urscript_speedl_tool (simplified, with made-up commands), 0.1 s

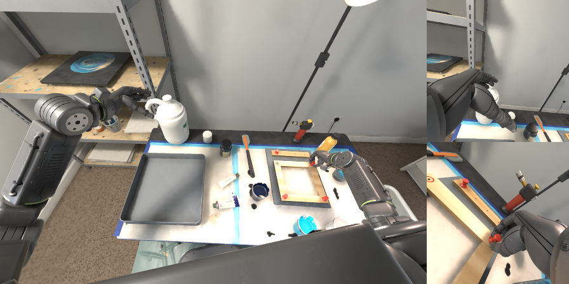R 498 692 396, 0 100 0, -5 0 100, 8, tips 11 28 104, 20 48 105, 4 48 103, -9 35 49, -18 34 45. L -195 314 388, 72 63 30, 29 11 -95, 81, tips 13 10 103, 18 -89 104, 3 -89 105, -11 -90 102, -24 -88 86. Base. Head -10 53. Camera 753, 0 79 61, 100 0 0

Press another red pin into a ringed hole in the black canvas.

right: speedl(in_tool([0.001, 0.005, -0.068, 0.00, 0.00, 0.00]), a=5)
right: rq_move(180)
right: set_thumb([0.009, -0.075, -0.001])
right: set_index([0.001, 0.087, -0.002])
right: set_middle([-0.001, 0.076, -0.003])
right: set_ring([0.002, 0.000, 0.021])
right: set_little([0.000, 0.000, 0.000])
left: speedl(in_tool([0.000, 0.000, 0.000, 0.00, 0.00, 0.00]), a=5)
left: rq_move(0)
left: set_thumb([0.000, 0.000, 0.000])
left: set_index([0.000, 0.000, 0.000])
left: set_middle([0.000, 0.000, 0.000])
left: set_ring([0.000, 0.000, 0.000])
left: set_little([0.000, 0.000, 0.000])
set_base([0.000, 0.000, 0.00])
set_head([0.00, 0.00])
